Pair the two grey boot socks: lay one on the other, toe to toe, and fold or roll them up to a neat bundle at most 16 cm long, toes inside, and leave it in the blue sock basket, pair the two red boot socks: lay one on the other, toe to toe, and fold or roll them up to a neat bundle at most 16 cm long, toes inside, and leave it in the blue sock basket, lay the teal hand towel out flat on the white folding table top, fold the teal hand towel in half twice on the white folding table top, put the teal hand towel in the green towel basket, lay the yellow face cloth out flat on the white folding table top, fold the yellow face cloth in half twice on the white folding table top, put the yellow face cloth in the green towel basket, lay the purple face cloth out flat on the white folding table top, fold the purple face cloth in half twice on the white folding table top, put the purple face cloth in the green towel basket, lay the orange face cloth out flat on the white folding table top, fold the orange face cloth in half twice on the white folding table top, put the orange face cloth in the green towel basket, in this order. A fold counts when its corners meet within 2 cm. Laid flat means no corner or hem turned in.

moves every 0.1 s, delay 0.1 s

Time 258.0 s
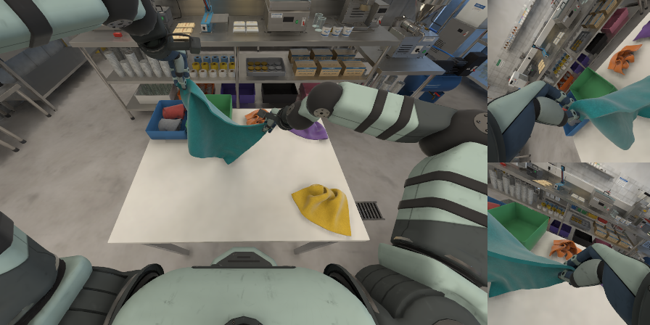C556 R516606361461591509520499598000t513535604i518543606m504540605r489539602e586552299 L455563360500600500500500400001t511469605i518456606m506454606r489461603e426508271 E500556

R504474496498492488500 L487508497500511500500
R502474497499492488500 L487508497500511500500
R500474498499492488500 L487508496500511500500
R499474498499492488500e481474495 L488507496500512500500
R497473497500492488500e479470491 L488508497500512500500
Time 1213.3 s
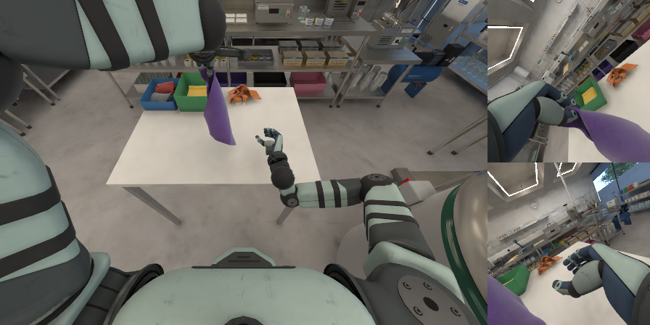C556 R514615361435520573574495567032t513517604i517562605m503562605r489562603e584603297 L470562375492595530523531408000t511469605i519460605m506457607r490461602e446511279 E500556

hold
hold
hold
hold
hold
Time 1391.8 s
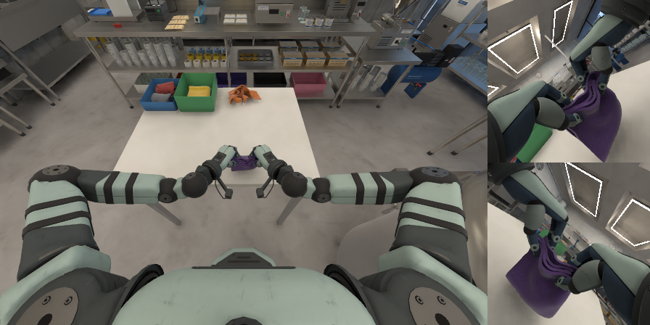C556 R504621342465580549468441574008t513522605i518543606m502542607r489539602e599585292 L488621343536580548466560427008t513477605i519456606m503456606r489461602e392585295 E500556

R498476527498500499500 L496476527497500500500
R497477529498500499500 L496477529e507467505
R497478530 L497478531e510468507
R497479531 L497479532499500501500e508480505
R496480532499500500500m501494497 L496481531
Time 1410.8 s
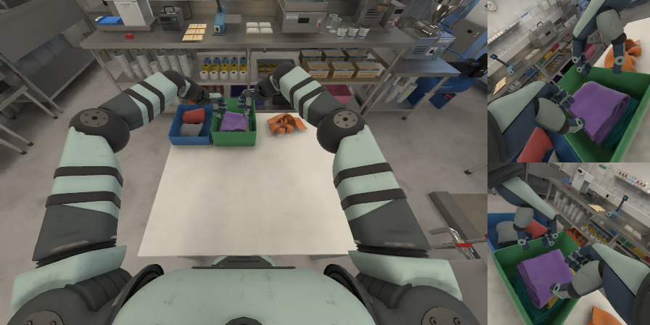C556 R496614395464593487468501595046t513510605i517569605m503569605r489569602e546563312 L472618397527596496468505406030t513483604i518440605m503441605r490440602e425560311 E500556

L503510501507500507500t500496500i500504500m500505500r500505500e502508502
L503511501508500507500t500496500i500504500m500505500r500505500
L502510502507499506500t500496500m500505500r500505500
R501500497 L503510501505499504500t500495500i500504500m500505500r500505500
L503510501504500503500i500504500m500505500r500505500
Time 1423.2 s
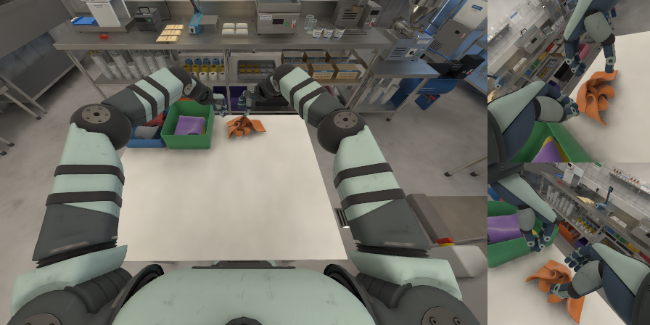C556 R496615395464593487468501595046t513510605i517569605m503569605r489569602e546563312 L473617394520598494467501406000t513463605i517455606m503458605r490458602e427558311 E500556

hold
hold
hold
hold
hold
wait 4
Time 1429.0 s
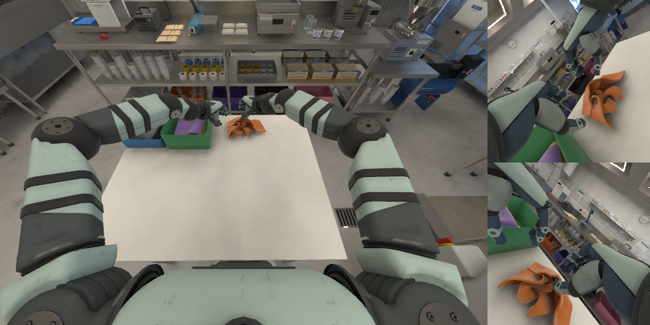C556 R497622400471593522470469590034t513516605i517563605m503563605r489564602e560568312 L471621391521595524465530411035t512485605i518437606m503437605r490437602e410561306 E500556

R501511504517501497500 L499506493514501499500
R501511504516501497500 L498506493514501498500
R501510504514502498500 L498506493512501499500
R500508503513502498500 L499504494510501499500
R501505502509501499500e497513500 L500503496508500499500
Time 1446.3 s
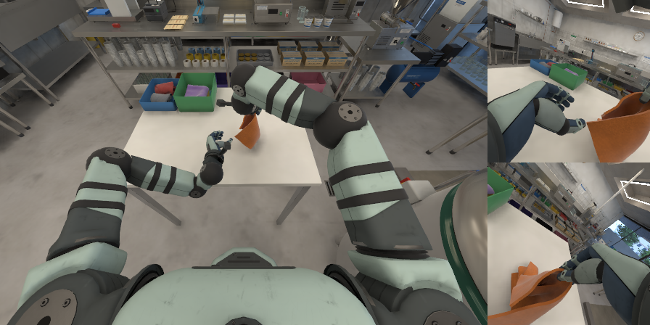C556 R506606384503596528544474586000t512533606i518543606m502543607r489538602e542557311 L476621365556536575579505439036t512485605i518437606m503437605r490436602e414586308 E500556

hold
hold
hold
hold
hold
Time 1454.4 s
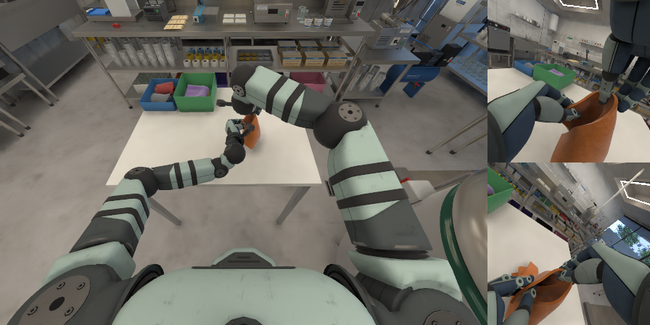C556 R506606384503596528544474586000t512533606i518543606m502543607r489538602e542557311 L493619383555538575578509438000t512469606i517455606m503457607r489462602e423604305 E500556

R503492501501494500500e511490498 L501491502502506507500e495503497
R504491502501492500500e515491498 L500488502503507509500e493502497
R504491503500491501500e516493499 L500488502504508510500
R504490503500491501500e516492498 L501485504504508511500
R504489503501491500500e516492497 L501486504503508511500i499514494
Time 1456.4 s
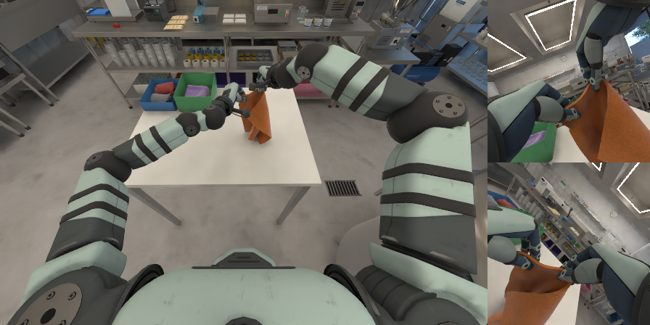C556 R512588393482593531487466593000t513533606i518543606m502542607r489538602e572549305 L495594391550566556508561421000t512468606i514454606m503457607r489462602e412587307 E500556

R503490503504491500500 L502484504501507512500
R503490503505491500500 L502484504500507512500
R503489503505491499500 L502484503500507512500
R503490502505491499500 L501484503500507513500
R502490502506491499500 L502484504499507513500e514480505
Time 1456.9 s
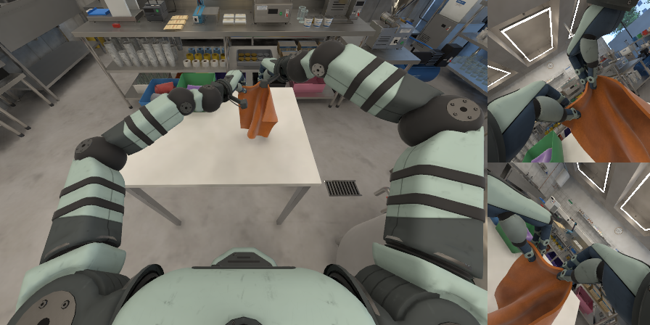C556 R513583395477591535471460587000t513533606i518544606m502542607r489538602e576549303 L495587394541575551485561422000t513468606i514454606m503457607r489462602e414576309 E500556

R503490503506491499500 L502483504499507512500e516482506
R503491503506491499500 L502484504499507512500
R502491502506492498500 L502485503499506511500
R502493501505493498500 L502487502498505509500
R502494500504495499500 L501491501499504507500
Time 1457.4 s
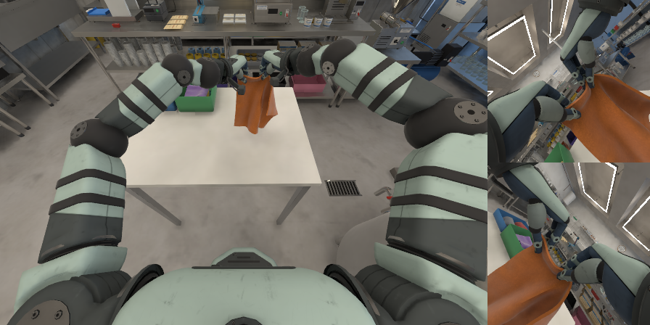C556 R514578397474588540457452577000t514534606i518544606m502542607r489538602e578550302 L496579396530584545462554425000t513468606i514454606m503457606r489462602e421565311 E500556

R501496500502497500500 L500494501499502505500
hold
L499498499500500500500
hold
hold
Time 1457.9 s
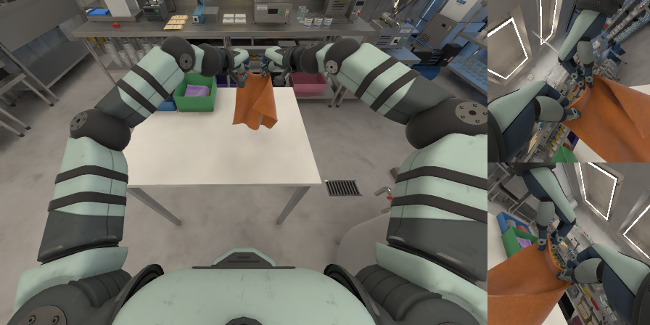C556 R515576398472587542453450573000t514534606i518544606m502542607r489538602e579550302 L496576397525587543456550425000t513468606i514454606m503457606r489462602e424561311 E500556

hold
hold
hold
L498499499
hold
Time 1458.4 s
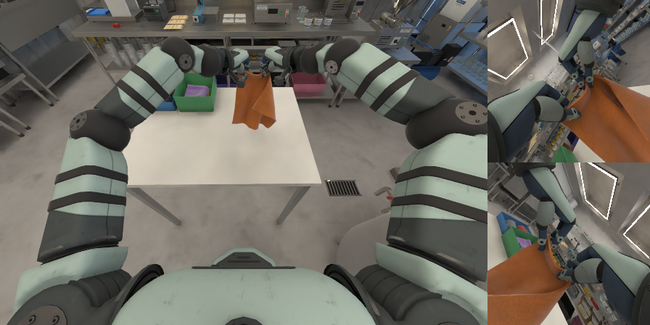C556 R515576398472587542453450573000t514534606i518544606m502542607r489538602e579550302 L496576397525587543456550425000t513468606i514454606m503457606r489462602e424561311 E500556

hold
hold
hold
hold
hold
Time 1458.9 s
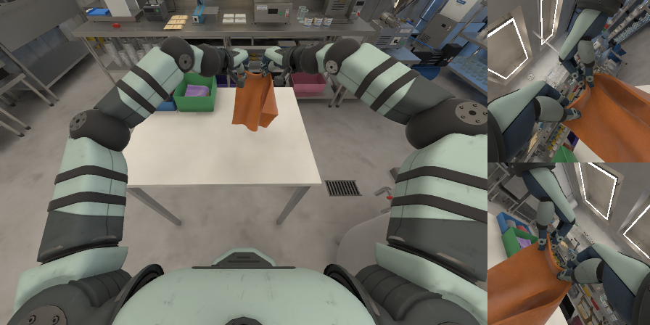C556 R515576398472587542453450573000t514534606i518544606m502542607r489538602e579550302 L496576397525587543456550425000t513468606i514454606m503457606r489462602e424561311 E500556

hold
hold
hold
hold
hold
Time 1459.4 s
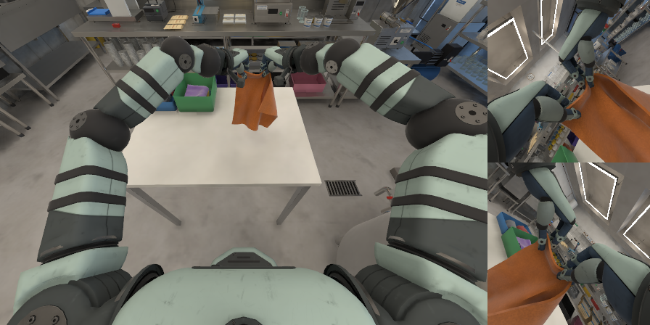C556 R515576398472587542453450573000t514534606i518544606m502542607r489538602e579550302 L496576397525587543456550425000t513468606i514454606m503457606r489462602e424561311 E500556

hold
hold
hold
hold
hold
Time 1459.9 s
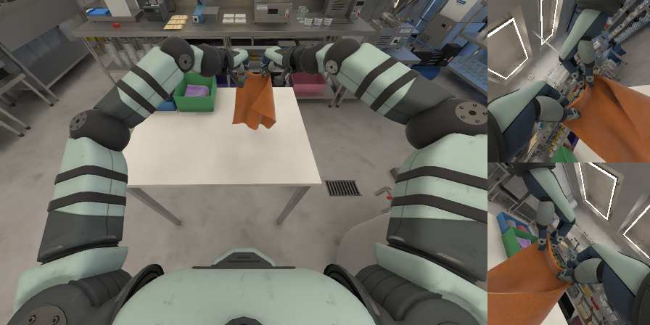C556 R515576398472587542453450573000t514534606i518544606m502542607r489538602e579550302 L496576397525587543456550425000t513468606i514454606m503457606r489462602e424561311 E500556

hold
hold
hold
hold
hold
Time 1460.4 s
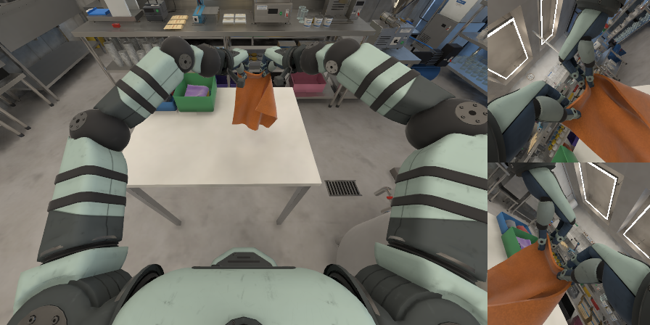C556 R515576398472587542453450573000t514534606i518544606m502542607r489538602e579550302 L496576397525587543456550425000t513468606i514454606m503457606r489462602e424561311 E500556

hold
hold
hold
hold
hold
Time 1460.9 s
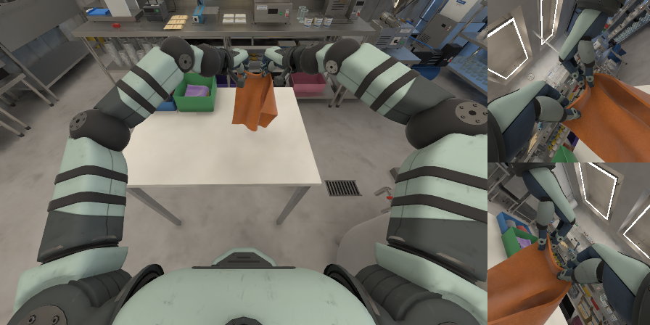C556 R515576398472587542453450573000t514534606i518544606m502542607r489538602e579550302 L496576397525587543456550425000t513468606i514454606m503457606r489462602e424561311 E500556

hold
hold
Rt500519493i499489496m502492496
Rt500515495i499491497m502493497
Rt500513496i499492497
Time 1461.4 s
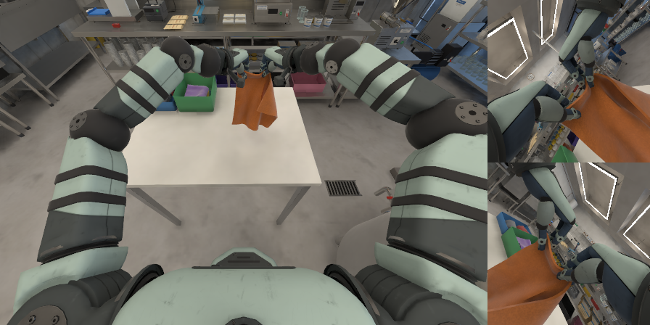C556 R515576398472587542453450573000t514534606i518544606m502542607r489538602e579550302 L496576397525587543456550425000t513468606i514454606m503457606r489462602e424561311 E500556

Rt499512497i498493498m501494497
Rt499511497m500494497
hold
Rt498510497
hold
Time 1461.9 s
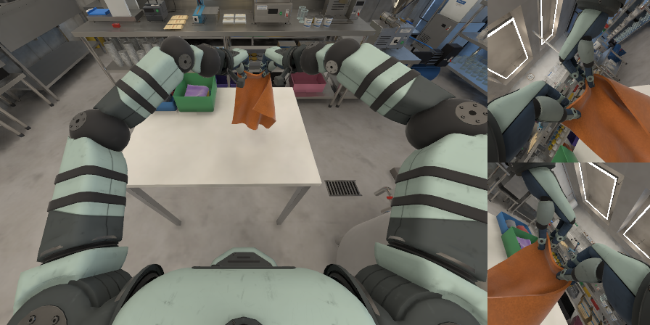C556 R515576398472587542453450573000t514533606i518545606m503542608r489538602e579550302 L496576397525587543456550425000t513468606i514454606m503457606r489462602e424561311 E500556

hold
Rt499509497
Ri500493498
R499499498
hold
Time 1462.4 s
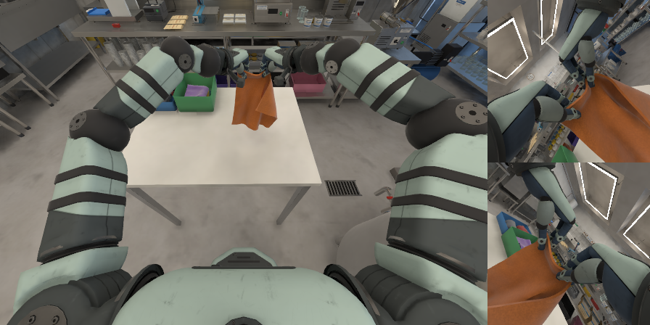C556 R515576398472587542453450573000t514533606i518545606m502542607r489538602e579550302 L496576397525587543456550425000t513468606i514454606m503457606r489462602e424561311 E500556

hold
R499499498m501496498
hold
hold
Rt498510498
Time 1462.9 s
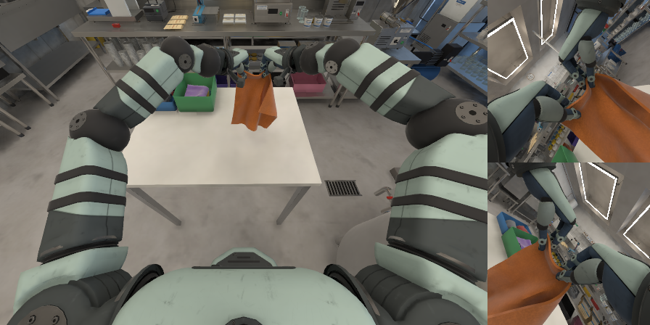C556 R514576398472587542453450573000t515532606i519544606m503541607r489538602e579550302 L496576397525587543456550425000t513468606i514454606m503457606r489462602e424561311 E500556

hold
hold
hold
hold
R500501499
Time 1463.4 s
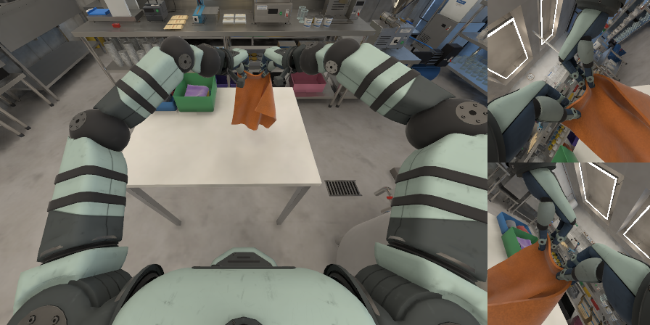C556 R514576398472587542453450573000t515533606i519545606m503542608r489538602e579550302 L496576397525587543456550425000t513468606i514454606m503457606r489462602e424561311 E500556

R501503499501499499500
R501504498
R501504498
R501505498
R501505498
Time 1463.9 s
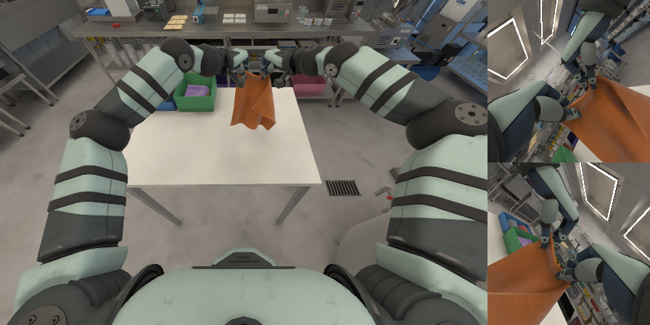C556 R515578398472586542452450572000t515533606i519545606m503542608r489538602e580551302 L496576397525587543456550425000t513468606i514454606m503457606r489462602e424561311 E500556

R502505499e500506502
R503504499e501508502
R504504499
R504505498
R499497499 L499499498
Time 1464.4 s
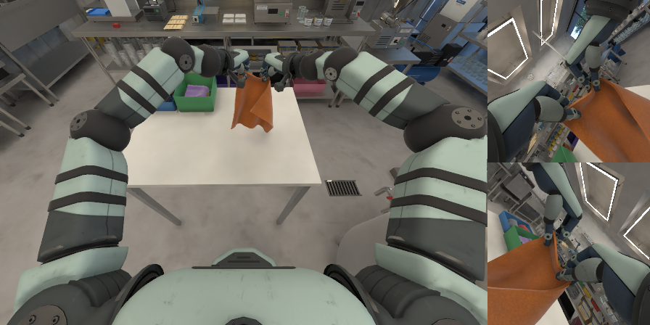C556 R515580397472586542452450572000t515532606i519545606m503542607r489538602e581553302 L496577397525587543456550425000t513468606i514454606m503457606r489462602e424561311 E500556

hold
hold
R500499498
hold
hold
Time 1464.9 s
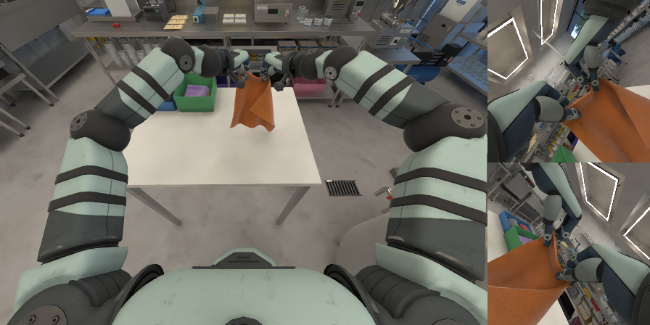C556 R515580398472587542452450572000t515533606i519545606m503542607r489538602e580552302 L496577397525587543456550425000t513468606i514454606m503457606r489462602e424561311 E500556

hold
hold
hold
hold
hold
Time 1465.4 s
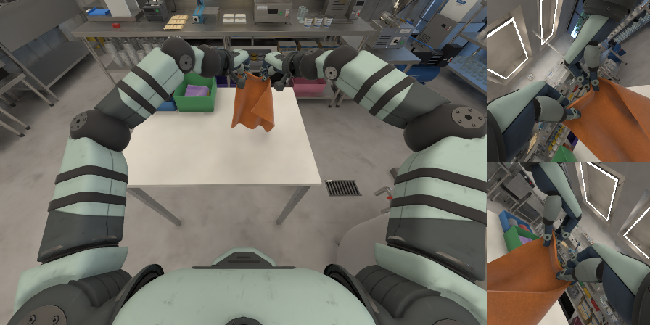C556 R515580397472586542452450572000t515533606i519545606m503542607r489538602e580552302 L496577397525587543456550425000t513468606i514454606m503457606r489462602e424561311 E500556

hold
hold
hold
hold
hold
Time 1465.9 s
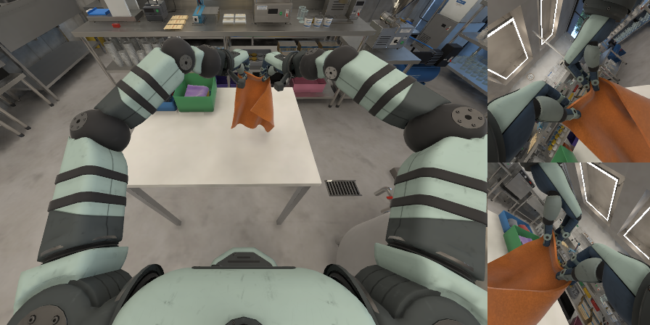C556 R515580397472586542452450572000t515533606i519545606m503542607r489538602e580552302 L496577397525587543456550425000t513468606i514454606m503457606r489462602e424561311 E500556

hold
hold
hold
hold
hold
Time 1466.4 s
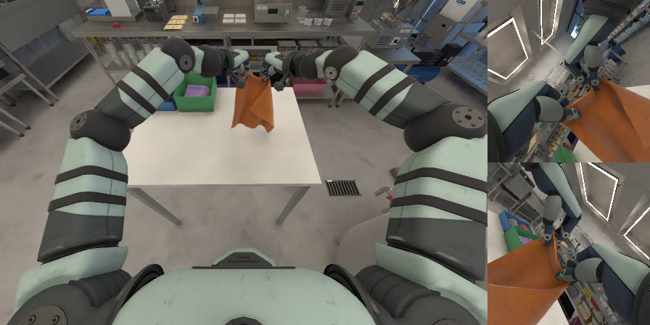C556 R515580397472586542452450572000t515533606i519545606m503542607r489538602e580552302 L496577397525587543456550425000t513468606i514454606m503457606r489462602e424561311 E500556

hold
hold
hold
hold
hold
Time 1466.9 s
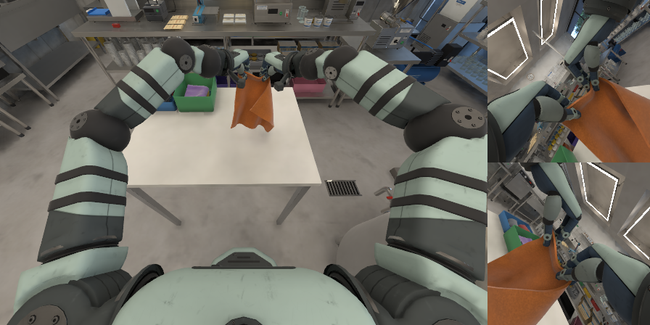C556 R515580397472586542452450572000t515533606i519545606m503542607r489538602e580552302 L496577397525587543456550425000t513468606i514454606m503457606r489462602e424561311 E500556

hold
hold
hold
hold
hold
R501500499
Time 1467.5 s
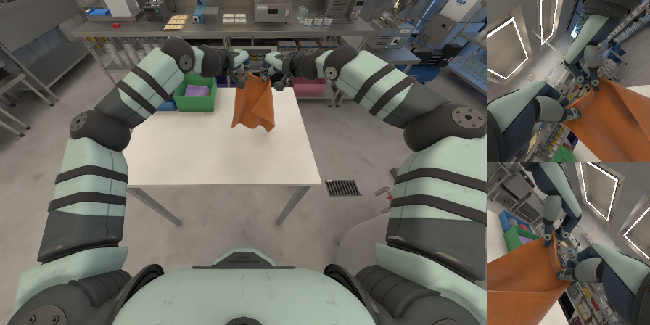C556 R515580397472586542452450572000t515533606i519545606m503542607r489538602e580552302 L496577397525587543456550425000t513468606i514454606m503457606r489462602e424561311 E500556

R502501499500501500500
R502502499
R502502498500502500500
R502502499
R503503499500502499500
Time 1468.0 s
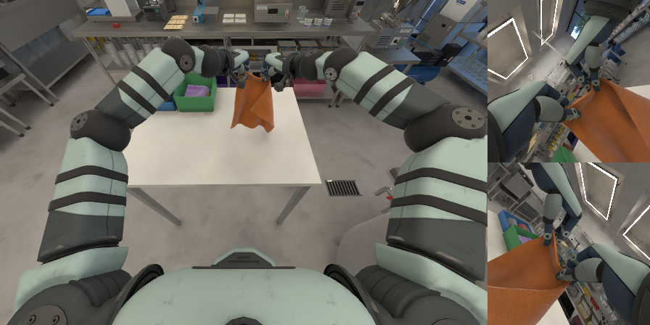C556 R515580397473586542453450572000t515532606i519545606m503542607r489538602e581553302 L496577397525587543456550425000t513468606i514454606m503457606r489462602e424561311 E500556

R503503499
R503503499499502500500 L498498499
R504503499499502500500
R504504499500503499500
R504504499500503499500
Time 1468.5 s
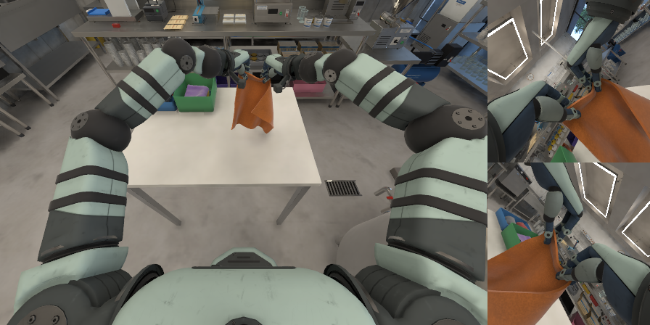C556 R516581397473587542455450574000t515532606i519545607m503541607r489538602e581553302 L497577397525587543456550425000t513468606i514454606m503457606r489462602e425561311 E500556

R504504499500503499500t497509498
R505504499500503499500
R505504499500503499500
R504504499500503500500
R504505500500503500500
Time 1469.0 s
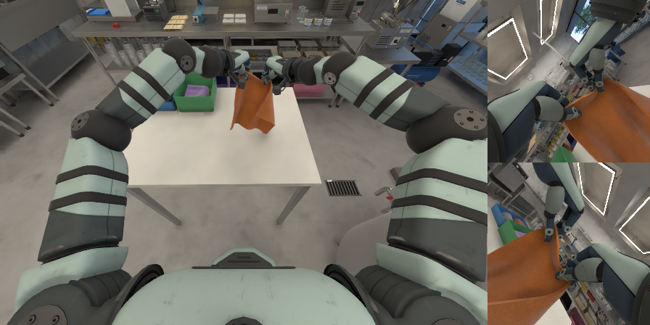C556 R517582397476586544458450576000t516532606i519546607m503541607r489538602e582553301 L497577397525587543455550426000t515468606i514454606m503458606r489462602e425561311 E500556

R504505499500503499500 Lt499477491
R505504499499503499500
R505504499499503499500
R505504500500503499500
R505505500
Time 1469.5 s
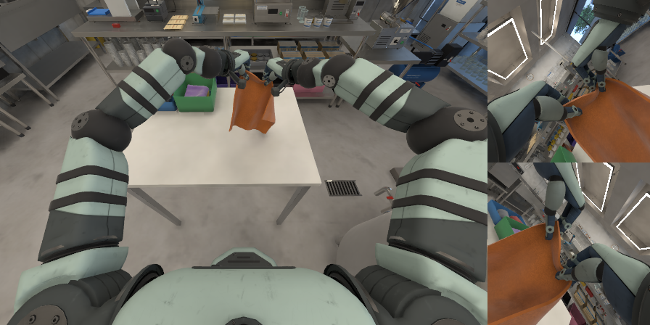C556 R518584397477586545462450577000t516532606i519546607m503541607r489538602e582553301 L497577397525587543455550426000t517466606i514454606m503459606r489462602e425561311 E500556

R504504499
hold
hold
hold
hold
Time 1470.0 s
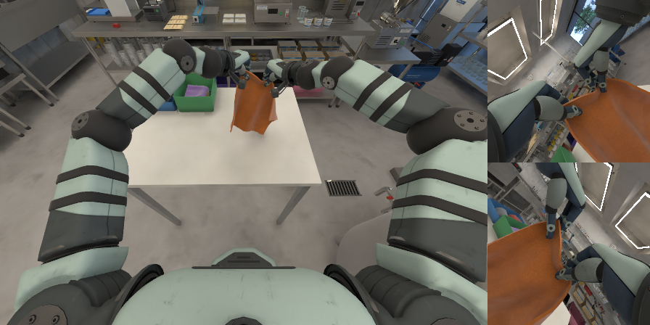C556 R518584397478586545462449578000t516532606i519546607m503541607r489538602e582554301 L497577397525587543455550426000t518466606i513454606m503459605r489462602e425561311 E500556

hold
hold
hold
hold
hold
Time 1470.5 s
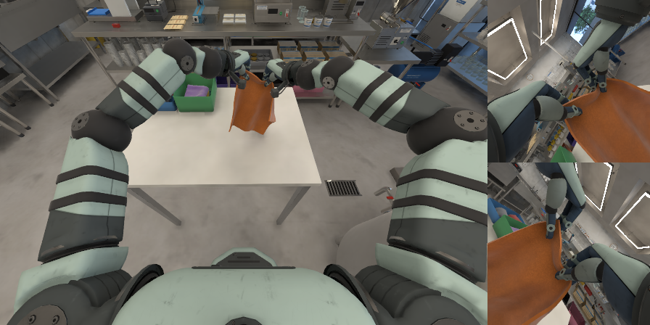C556 R518584397478586545462449578000t516532606i519546607m503541607r489538602e582554301 L497577397525587543455550426000t518466606i513454606m503459605r489462602e425561311 E500556

hold
hold
hold
hold
hold
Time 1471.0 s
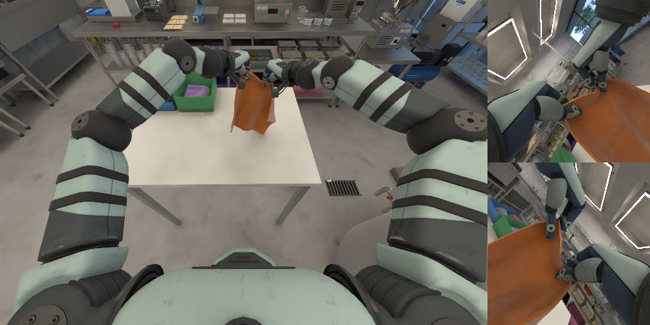C556 R518584397478586545462449578000t516532606i519546607m503541607r489538602e582554301 L497577397525587543455550426000t518466606i513454606m503459605r489462602e425561311 E500556

hold
hold
hold
hold
hold
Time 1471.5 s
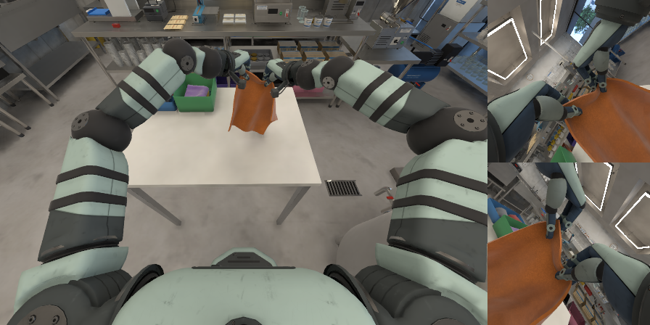C556 R518584397478586545462449578000t516532606i519546607m503541607r489538602e582554301 L497577397525587543455550426000t518466606i513454606m503459605r489462602e425561311 E500556

hold
hold
hold
hold
hold
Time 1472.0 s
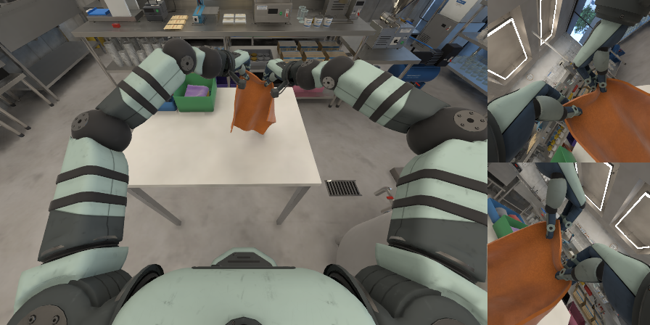C556 R518584397478586545462449578000t516532606i519546607m503541607r489538602e582554301 L497577397525587543455550426000t518466606i513454606m503459605r489462602e425561311 E500556

hold
hold
hold
hold
hold
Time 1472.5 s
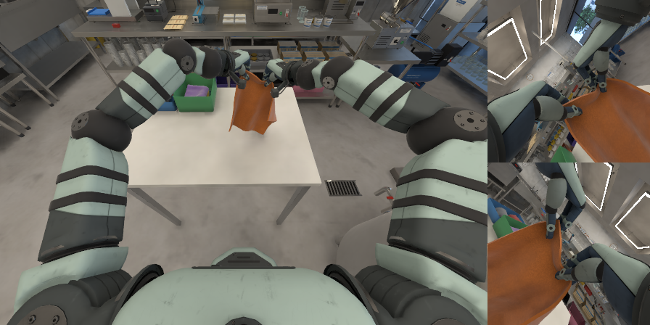C556 R518584397478586545462449578000t516532607i519546607m503541607r489538602e582554301 L497577397525587543455550426000t518466606i513454606m503459605r489462602e425561311 E500556

hold
hold
hold
hold
hold
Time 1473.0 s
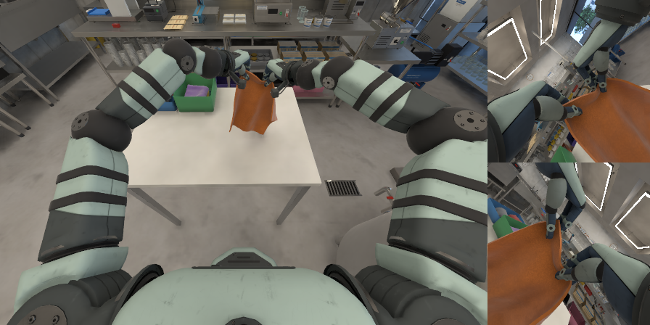C556 R518584397478586545462449578000t516532606i519546607m503541607r489538602e582554301 L497577397525587543455550426000t518466606i513454606m503459605r489462602e425561311 E500556

hold
hold
hold
hold
hold
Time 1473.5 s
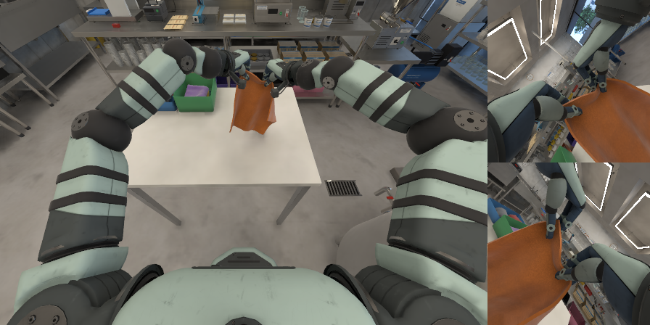C556 R518584397478586545462449578000t516532607i519546607m503541607r489538602e582554301 L497577397525587543455550426000t518466606i513454606m503459605r489462602e425561311 E500556

hold
hold
hold
hold
hold
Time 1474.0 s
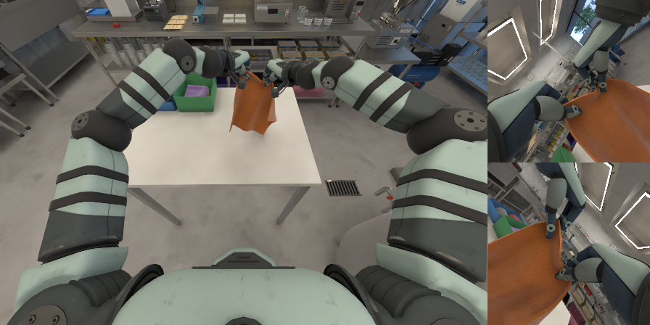C556 R518584397478586545462449578000t516532607i519546607m503541607r489538602e582554301 L497577397525587543455550426000t518466606i513454606m503459605r489462602e425561311 E500556

hold
hold
hold
hold
hold
